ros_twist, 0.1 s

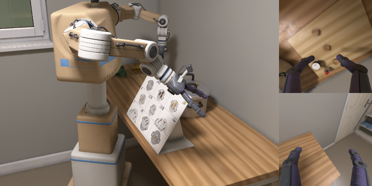R 508 -376 331, 82 -7 -57, -10 -99 -2, 126, tips 0 -75 146, 0 74 147. L 293 580 147, -1 -1 -100, 4 100 -1, 60, tips 0 38 146, 0 -38 146. Base. Camera 410 -1368 801, -12 91 -40, 99 14 1

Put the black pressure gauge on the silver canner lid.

right_twist: {linear: {x: 0.003, y: -0.001, z: -0.002}, angular: {x: 0.00, y: 0.00, z: 0.00}}
right_gripper: {position: 0.126}
right_thumb: {thumb_x: 0.000, thumb_y: 0.000, thumb_z: 0.000}
right_index: {index_x: 0.000, index_y: 0.000, index_z: 0.000}
left_twist: {linear: {x: 0.004, y: 0.001, z: -0.002}, angular: {x: 0.00, y: 0.00, z: 0.00}}
left_gripper: {position: 0.060}
left_thumb: {thumb_x: 0.000, thumb_y: 0.000, thumb_z: 0.000}
left_index: {index_x: 0.000, index_y: 0.000, index_z: 0.000}
cmd_vel: {linear: {x: -0.013, y: -0.001}, angular: {z: -0.40}}
